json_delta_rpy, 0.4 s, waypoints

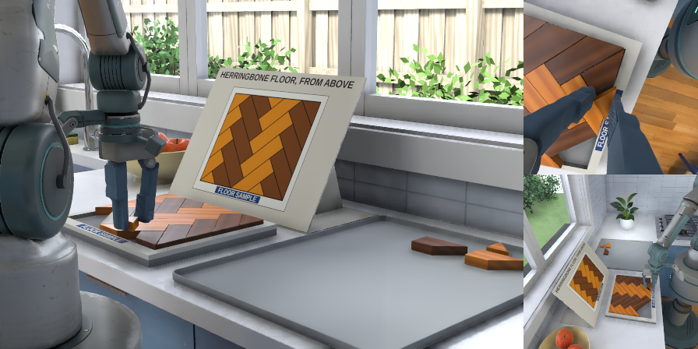R 276 339 52, -1 -1 -100, -97 -23 1, 26. Base. Camera -115 -853 379, 47 86 -20, 88 -48 -1

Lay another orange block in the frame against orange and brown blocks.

{"arm": {"position": {"x": 0.8, "y": 0.2, "z": -13.9}, "rotation": {"roll": 0.6, "pitch": 0.3, "yaw": -0.5}, "grip": 0.25}, "base": {"forward": 0.0, "left": -0.2, "turn_left": 0.0}}
